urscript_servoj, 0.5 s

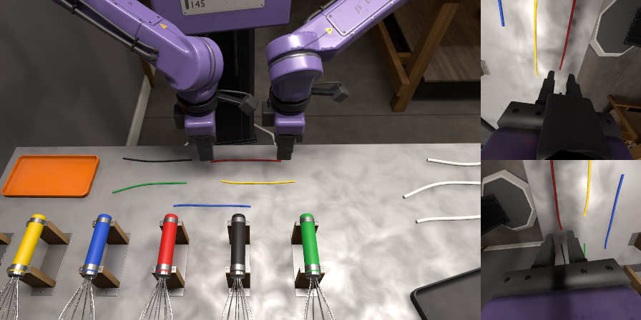R joints 128 22 49 104 102 73 -45, 471 -82 45, 0 0 -100, 100 -8 0, 26. L joints 113 26 65 97 -45 -88 -11, 494 72 45, 0 0 -100, -99 17 0, 26. Torso joints 679. Camera 903 -62 579, -59 6 -80, 15 99 -3
servoj([2.2307, 0.3771, 0.8534, 1.8112, 1.7796, 1.2704, -0.7771]) # right
rq_move(183) # right
servoj([1.9717, 0.4539, 1.1273, 1.6944, -0.7826, -1.5334, -0.1835]) # left
rq_move(184) # left
set_torso([0.679])

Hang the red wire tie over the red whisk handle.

servoj([2.2048, 0.3662, 0.8457, 1.8025, 1.7711, 1.2473, -0.7441]) # right
rq_move(208) # right
servoj([1.9491, 0.4511, 1.1183, 1.6903, -0.8116, -1.5085, -0.1978]) # left
rq_move(209) # left
